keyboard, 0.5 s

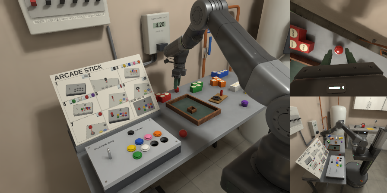R 161 458 1009, -11 99 5, 46 0 89, 43. Base. Camera 1305, -4 46 89, 100 9 0

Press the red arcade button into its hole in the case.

> f12
